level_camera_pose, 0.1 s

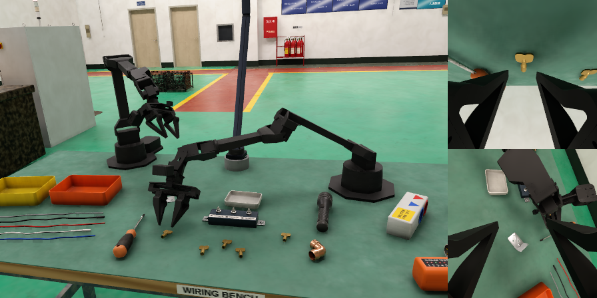R -186 322 1066, 43 76 -49, -40 -32 -86, 66. L -183 505 846, -23 73 -65, 93 -2 -35, 38. Camera 1391, -2 33 94, 100 5 0
R454581517543576451460468414066 L454626461477573435593498465038

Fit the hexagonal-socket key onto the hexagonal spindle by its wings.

L454627461477573435594498465038
